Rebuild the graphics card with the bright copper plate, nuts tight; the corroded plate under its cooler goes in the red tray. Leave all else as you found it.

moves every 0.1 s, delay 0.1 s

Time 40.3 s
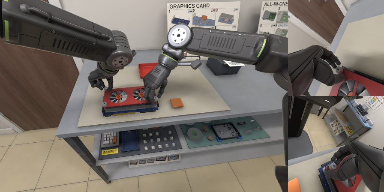C545 R509582325500600500423500436022t513522605i520557606m505557605r492534555l482532550e588537303 L462581338500600500588499453022t513478604i520444605m505443605r492466555l482467550e433505279

R500498498500563500500e533480470 L499498498500563500500e445504482
R499497498500570501500 L500498497500570500500e426525486
R498496498500571501500 L500498498500572500500
R498496500501569502500 L498498499501570499500
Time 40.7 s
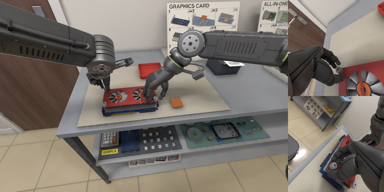C545 R510582325502600500401502489022t513522605i521557606m505557605r492534555l482532550e596532295 L462581338500600499549499413022t513478604i520444605m505443605r492466555l482467550e418505275

R498497501501568502500i498501500e493457480 L498499500501569499500
R499499503501568502500i498503500e487470492 L498500501501568499500
R499500504501569502500i497504500 L499500502501569499500m501501500
R499498501503570501500i499501500 L499499501502569498500
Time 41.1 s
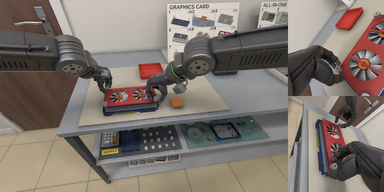C545 R510582325502600498421503561022t513522605i520556605m505557605r492534555l482532550e597519289 L463581338499600498473497404022t513478604i520443605m505443605r492466555l482467550e400517271

R499497499503571500500 L499498500502571497500
R499498499503573500500e434464511 L498499500501572497500
R499499500502574499500t500506500i501495500m500496500e418454501 L499500500500574497500t500497501i500505500m500505500
R500500500502574498500e406451488 L501500499500575497500
